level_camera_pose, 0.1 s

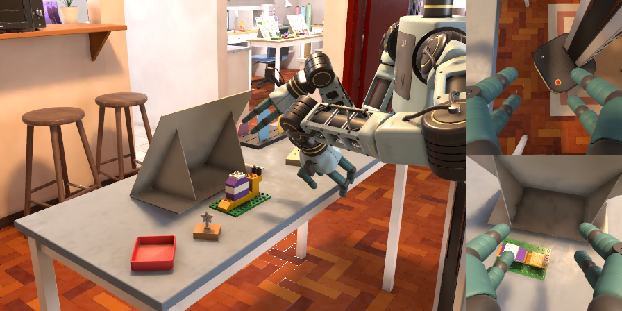R 64 327 1233, -68 66 32, 42 -2 91, 74, tips 19 -45 131, 19 45 131, -19 45 131, -19 -45 131. L 218 401 968, 39 79 47, 77 0 -64, 58, tips 19 37 131, 19 -37 131, -19 -37 131, -19 37 131. Base. Camera 1353, 0 33 94, 100 1 0
R516582558432566532542498591074t500500500i500500500m500500500r500500500 L554600492539579547577500436058t500500500i500500500m500500500r500500500 B500500500

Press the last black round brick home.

R516581558432566532541498591075 L555600492539579547577500436058
